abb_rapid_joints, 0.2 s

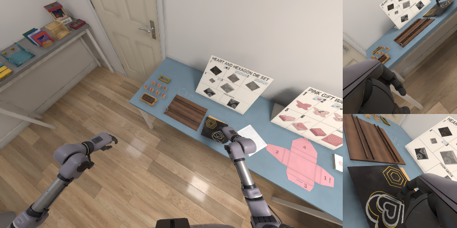R joints -18 23 108 21 -52 2, 393 -368 28, 1 0 -100, 100 9 1, 51, tips 15 0 124, 24 89 125, 5 43 74, -11 40 66, -27 38 60. L joints -28 55 129 53 -51 -12, 350 339 137, 0 0 -100, -76 64 0, 9, tips 15 -29 124, 22 -63 126, 5 -43 74, -11 -40 66, -27 -37 59. Torso joints 621. Base. Head -3 66. Camera 219 -3 831, 41 -2 -91, -5 -100 0
T_ROB_R: MoveAbsJ [-17.6,23.1,108.4,20.6,-51.8,2.1], vmax, fine, tool0;
T_ROB_R: g_MoveTo 50.6;
T_ROB_R: Set_thumb [14.8,0.3,124.2];
T_ROB_R: Set_index [24.3,88.7,125.5];
T_ROB_R: Set_middle [5.0,43.2,74.0];
T_ROB_R: Set_ring [-11.3,40.4,66.3];
T_ROB_R: Set_little [-27.0,37.6,60.0];
T_ROB_L: MoveAbsJ [-28.3,55.2,129.1,53.2,-50.5,-11.5], vmax, fine, tool0;
T_ROB_L: g_MoveTo 9.4;
T_ROB_L: Set_thumb [14.6,-29.0,124.1];
T_ROB_L: Set_index [21.9,-63.4,125.8];
T_ROB_L: Set_middle [5.0,-43.5,74.2];
T_ROB_L: Set_ring [-11.3,-39.9,66.2];
T_ROB_L: Set_little [-27.0,-37.2,59.3];
Set_torso [620.9];
Set_base [0.0,0.0,0.0];
Set_head [-3.0,65.9];

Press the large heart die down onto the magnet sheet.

T_ROB_R: MoveAbsJ [-17.0,22.4,107.8,20.4,-51.7,1.6], vmax, fine, tool0;
T_ROB_R: g_MoveTo 46.6;
T_ROB_R: Set_thumb [14.8,5.3,124.2];
T_ROB_R: Set_index [24.4,89.1,125.5];
T_ROB_R: Set_middle [5.0,43.2,74.1];
T_ROB_R: Set_ring [-11.4,40.4,66.4];
T_ROB_R: Set_little [-27.1,37.6,60.0];
T_ROB_L: MoveAbsJ [-28.4,55.4,129.2,53.2,-50.4,-11.4], vmax, fine, tool0;
T_ROB_L: Set_thumb [14.7,-29.0,124.1];
T_ROB_L: Set_index [21.7,-63.5,125.8];
T_ROB_L: Set_middle [5.0,-43.1,74.2];
T_ROB_L: Set_ring [-11.5,-39.9,66.2];
T_ROB_L: Set_little [-26.6,-37.8,58.6];
Set_head [-3.1,65.9];
